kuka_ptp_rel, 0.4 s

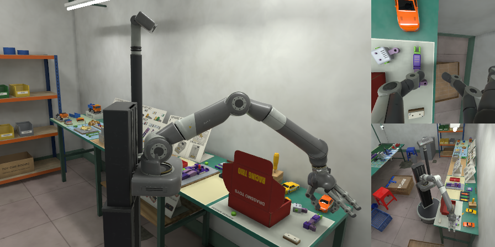R joints -10 55 -17 70 3 50 25, 815 -2 905, 25 -3 -97, 66 -72 20, 41, tips 0 -33 176, 30 125 157, 0 31 178, -30 125 156. Torso joints 776. Base. Camera 200 -1150 1558, -2 97 -24, 100 3 3

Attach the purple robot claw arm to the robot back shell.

PTP_REL {A1 -0.95, A2 2.77, A3 1.57, A4 -2.13, A5 1.58, A6 1.79, A7 2.16}
GRIP(41.1)
